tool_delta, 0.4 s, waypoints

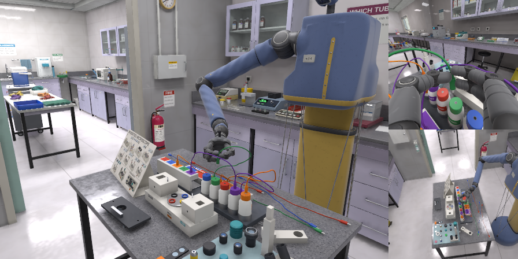R 102 450 1131, -16 17 -97, -98 8 17, 1, tips 0 -14 158, 15 4 160, -15 14 161. Base. Camera 690, 0 27 96, 100 1 0

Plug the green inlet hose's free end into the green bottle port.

R464516506471516504499t500506497i500495496m500492496 B500500500
